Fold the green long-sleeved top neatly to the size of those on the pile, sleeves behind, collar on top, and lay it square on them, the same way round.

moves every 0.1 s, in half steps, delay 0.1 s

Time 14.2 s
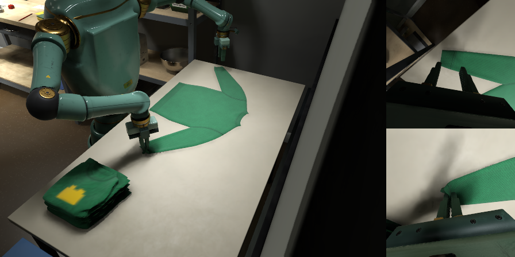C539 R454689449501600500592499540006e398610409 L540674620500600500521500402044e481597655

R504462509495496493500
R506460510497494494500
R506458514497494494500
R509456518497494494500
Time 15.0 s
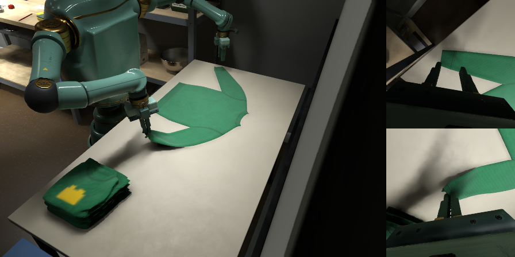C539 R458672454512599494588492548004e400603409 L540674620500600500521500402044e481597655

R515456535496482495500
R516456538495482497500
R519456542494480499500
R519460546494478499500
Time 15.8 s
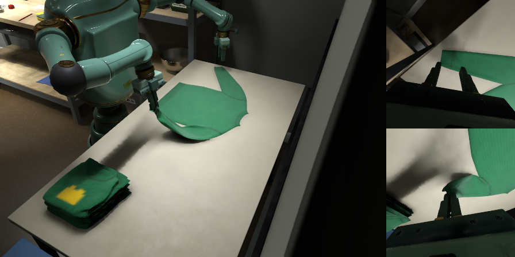C539 R465655471518598489571495571004e419592416 L540674620500600500521500402044e481597655

R524476561492470502500
R524480562491468504500
R525486563491468504500
R525490563489468503500
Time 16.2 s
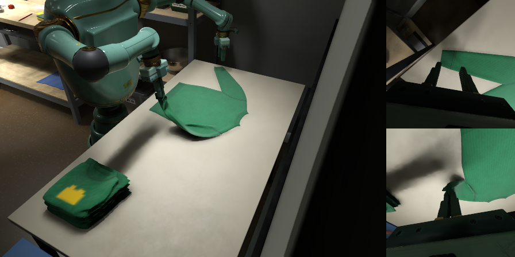C539 R470650484518597486554502584004e433586426 L540674620500600500521500402044e481597655

R524494565490468506500
R526500566492468507500e550494567
R526506566492468507500e546502567
R524510565492468507500
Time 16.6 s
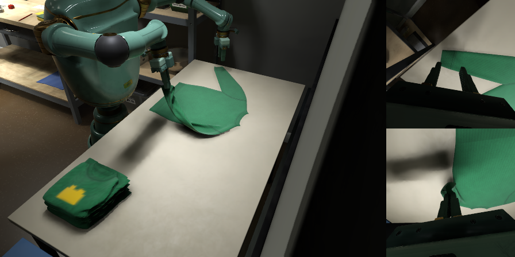C539 R476649498518597483533510594004e444583439 L540674620500600500521500402044e481597655

R524512562492468507500
R522516561494470508500
R521522559494470508500
R520528556494472508500
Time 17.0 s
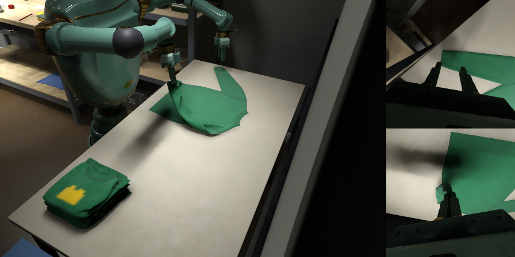C539 R482651511516597481510517598004e452583454 L540674620500600500521500402044e481597655

R519532553494474508500
R518534551495476509500
R517536545496478507500
R514538542497480505500
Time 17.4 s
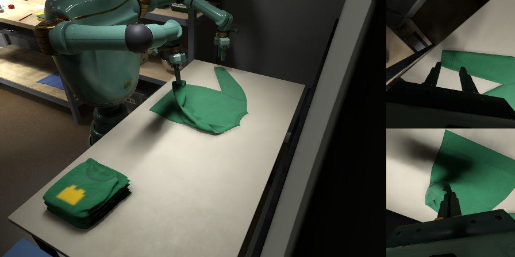C539 R486658522513597479490522597004e457585468 L540674620500600500521500402044e481597655

R512540538495482504500e508532549
R510540537495482504500
R510542532495484504500
R510542528496488503500
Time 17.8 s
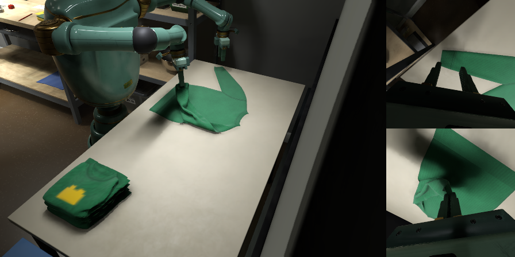C539 R489667531511597478475525594004e459591478 L540674620500600500521500402044e481597655

R507542524498490504500e498536533
R507540522499490502500e495560522
R505540516499492502500e490580510
R502538513e485584508
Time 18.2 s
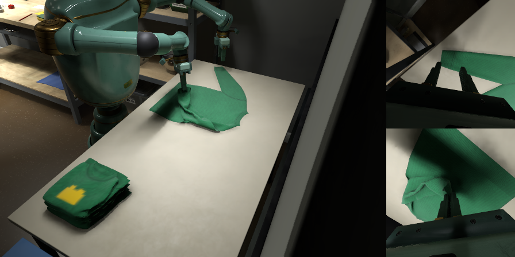C539 R491676536510597476467526591004e458600486 L540674620500600500521500402044e481597655

R502536508500498500500e484576509
R502534508500498500500e481568510
R501534507500498500500e481560510
R500530504500496500500e481548510
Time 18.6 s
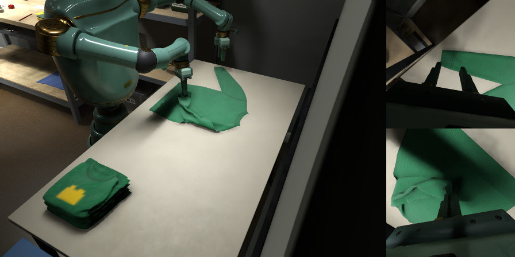C539 R492684538509597476465525590004e455616488 L540674620500600500521500402044e481597655

R499518502e488528505
hold
hold
hold
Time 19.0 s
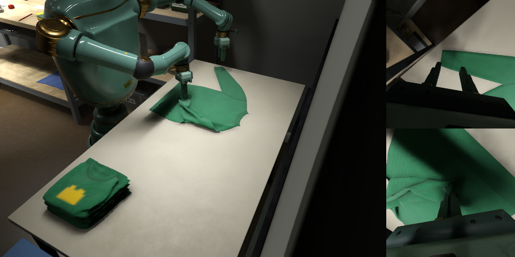C539 R492688539510597477463525589004e452622489 L540674620500600500521500402044e481597655

R498498499500500500510
R498498499500500500505
hold
hold
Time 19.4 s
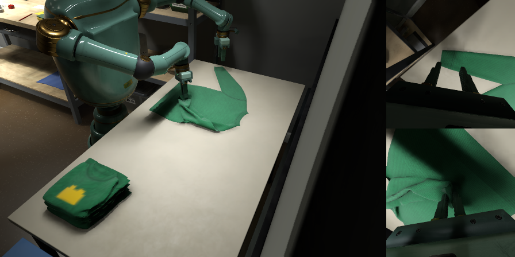C539 R491688539510597477463525589008e452622489 L540674620500600500521500402044e481597655

R499500502500500500509
hold
R497498501500500500517
R497498501
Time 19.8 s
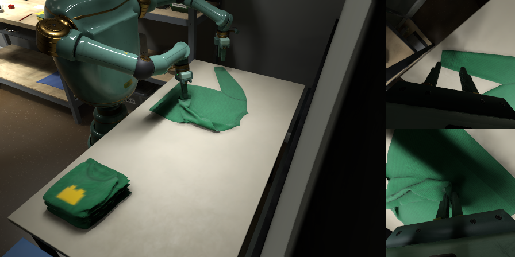C539 R491688539510597476463525589008e452622489 L540674620500600500521500402044e481597655

R496496503500500500522
R495492504
R494488506501500498504
R495490504
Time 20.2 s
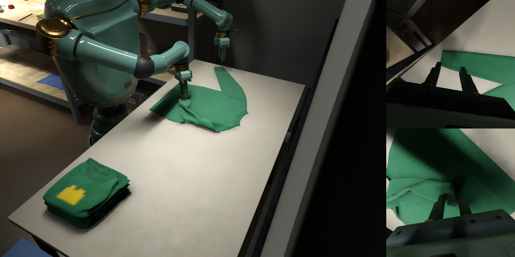C539 R491687540510597477463525589034e452622489 L540674620500600500521500402044e481597655

hold
hold
hold
R501490498504506500500
R502480496509510500500
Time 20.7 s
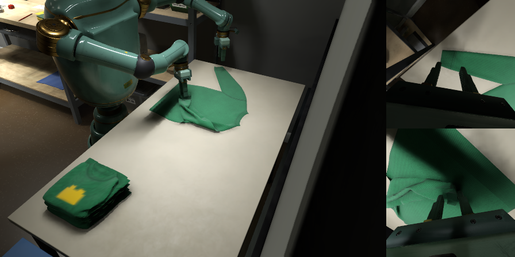C539 R490686540510597477463525590034e453621489 L540674620500600500521500402044e481597655

R502474496511514501500
R501474494511516501503e508482477
R498470495512518499500e509476471
R498466492513518498505e509474466
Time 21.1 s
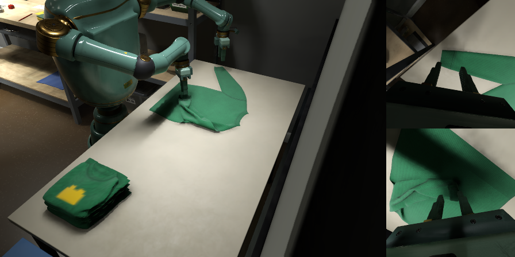C539 R491681539508598483472519594034e454619485 L540674620500600500521500402044e481597655

R492462485511518497500e507472461
R489460474507518495500e507466454
R485456465506518494500e506460446
R481454456506520494504e503454438
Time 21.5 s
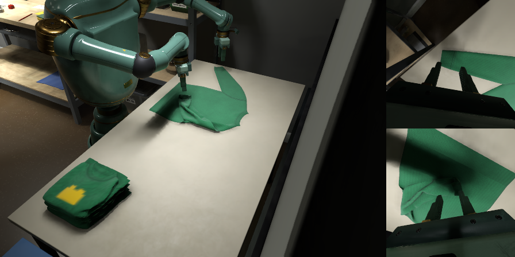C539 R490674536509599489485512598039e455613476 L540674620500600500521500402044e481597655

R475456448506520494500e499448434
R471458444504520493500e492456430
R469462443504520493500
R471468444503522495500
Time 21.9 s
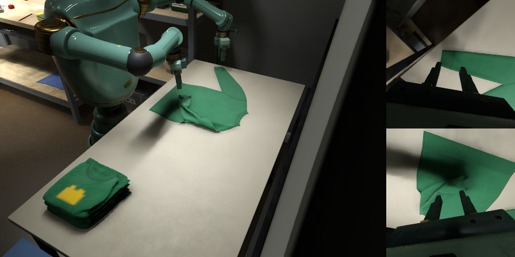C539 R485664526514599491500509600043e455604462 L540674620500600500521500402044e481597655

R473472445503522495500
R472474447503522495500
R470476446501522494500
R467478446500522496500e474494450
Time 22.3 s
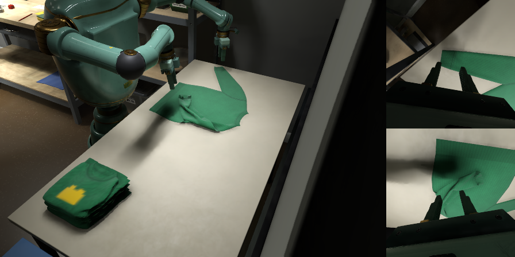C539 R479658515517598492516505599043e450600449 L540674620500600500521500402044e481597655

R468480449500520496500
R469482452502518496500
R468486454502518496500
R470488455500518496500e471478460
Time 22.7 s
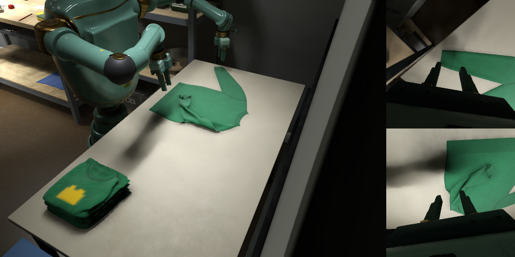C539 R473654504520598490531503595043e444599439 L540674620500600500521500402044e481597655

R472490458500516496500e472478463
R474492464502514496500
R476496469501512498500
R481496472499510497500
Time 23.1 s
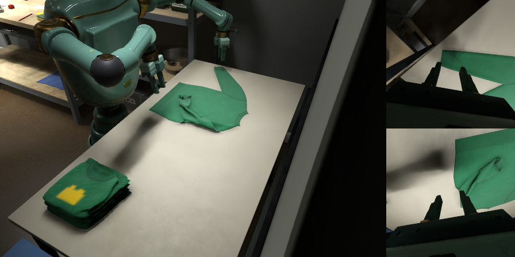C539 R467652495522597489542501591043e438596431 L540674620500600500521500402044e481597655

R486498484
R494498494500502500500
hold
R500500500
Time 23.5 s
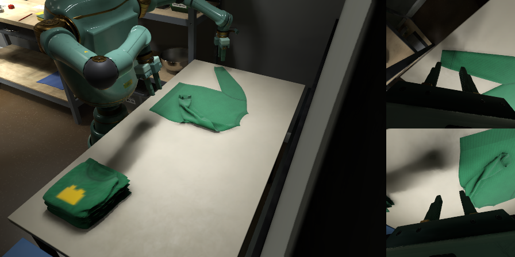C539 R464651491523597488546500589043e435595428 L540674620500600500521500402044e481597655

hold
L498498504 B500500499
L495498509500498500500 B500500497
L491500513 B500500494
L489500517500496500500 B500500491
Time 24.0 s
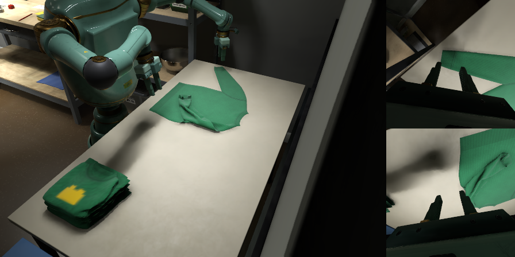C539 R464651491522597488546500589043e435595427 L540674620500600500521500402044e481596655

L488498523500496500500 B500500489
L486498526500494500500 B500500487
L481500531500494500500 B500500485
L479500534500494500500 B500500483
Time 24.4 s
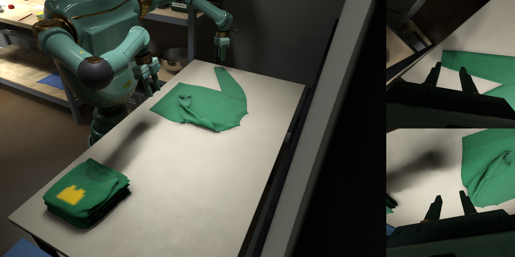C539 R462651489522597487549500587043e431595426 L540674620500600500521500402044e481594654

L479500539500492500500 B500500482
L477498542500492500500 B500500480
L476498546500492500500 B500500479
L473498547500492500500 B500500477
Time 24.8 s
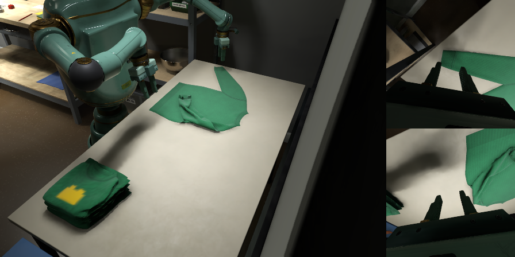C539 R459651485521597486553500585043e425595424 L540674620500600500521500402044e482590653

L473500547500490500500 B500500476
L472500549500490500500 B500500476
L471500550500490500500 B500500476
L471498550500490500500 B500500476
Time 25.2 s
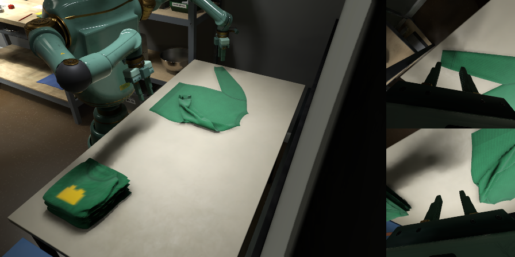C539 R455651481520597485559500581043e416595422 L540674620500600500521500402044e483585650

L474498549500490500500 B500500476
L474500549500490500500 B500500476
L475500548500492500500e469488515 B500500477
L474498545500492500500 B500500478
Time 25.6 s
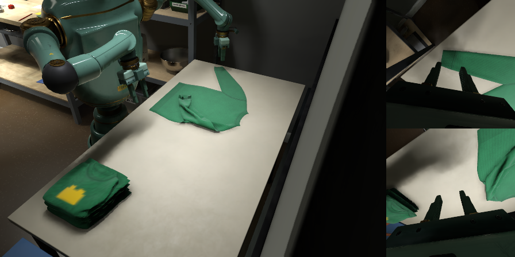C539 R450651477519597483565500576043e408595421 L540674620500600500521500402044e484580647

L476498541500492500500 B500500479
L477500540500492500500 B500500480
L480500537499494502500 B500500482
L482500534500494500500 B500500484
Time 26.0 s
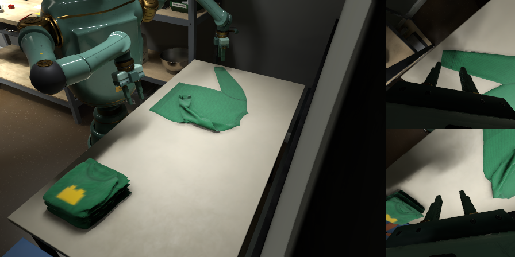C539 R446651473518597482569500572043e400595420 L540674620500600500521500402044e485578644

L485500528500494500500 B500500486
L487498525500494500500 B500500488
L490498519 B500500490
L492500514502498501500 B500500493
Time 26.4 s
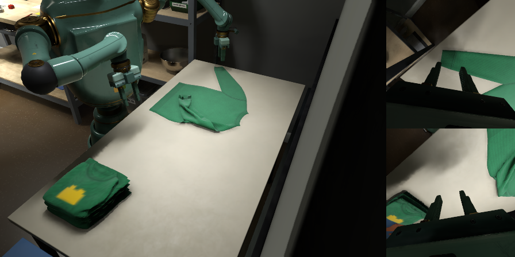C539 R442651471517597482572500569043e395595420 L540674620500600499521499402044e486576641

L495500509 B500500495
L497498505500498500500
hold
hold
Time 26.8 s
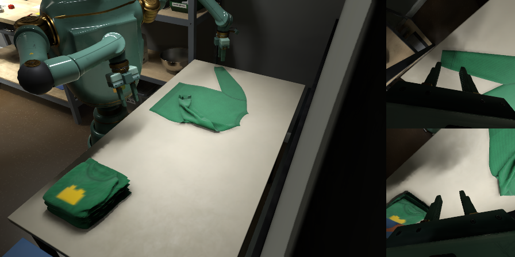C539 R441651470517597481573500568043e393595420 L540674620500600500521500402044e487575640

hold
L501508503500500500497
L500516504500500500495
L502524505
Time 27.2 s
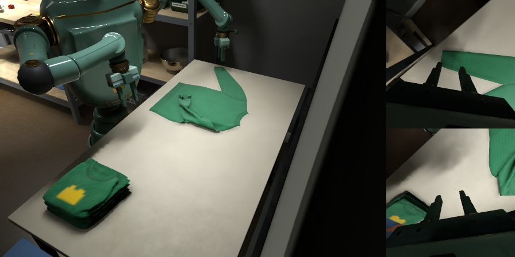C539 R441651470517597481573500568043e393595420 L540675620500600500521500402039e487575640

L502528508500500500497
L502532508
L502534508
L502534508
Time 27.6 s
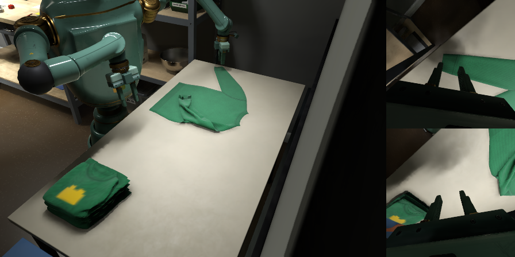C539 R441651471517597481573500568043e393595420 L541682622500600500521500402036e489578639

L502530508501500498496
L502526505
L502520505
hold
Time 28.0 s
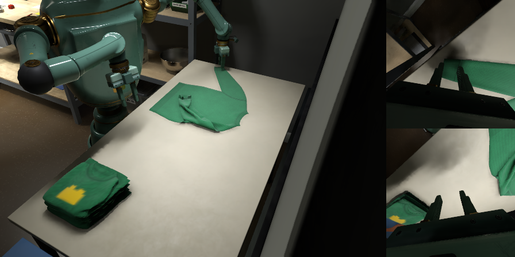C539 R441651471517597481573500568043e393595420 L541688623500600500521500402032e492581638

L499502502
hold
hold
L500500500
L500504500
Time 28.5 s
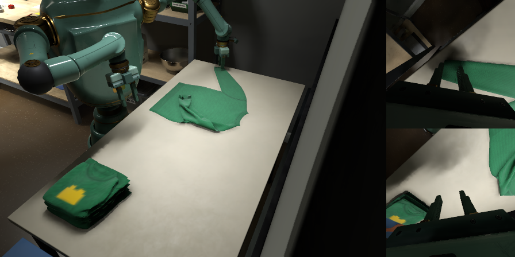C539 R441651471517597481573500568043e393595420 L541689624500600500521500402032e493581637

L498508499
L498510499
L500510500
L500510500
